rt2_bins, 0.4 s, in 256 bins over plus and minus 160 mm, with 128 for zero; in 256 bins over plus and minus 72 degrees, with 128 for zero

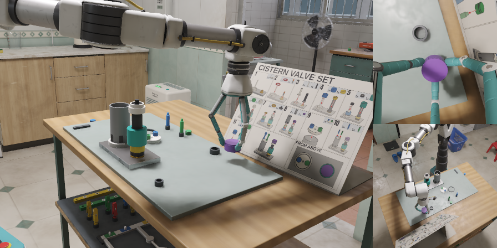R 460 -738 867, 0 0 -100, 40 -92 0, 42, tips 0 -27 198, 23 14 199, -24 15 199. Base. Camera -410 -1216 1240, 76 57 -31, 61 -80 3

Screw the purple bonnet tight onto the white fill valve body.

0 85 176 186 129 128 151 215 128 128 128 128 128 128 128 128 128 128 128 128
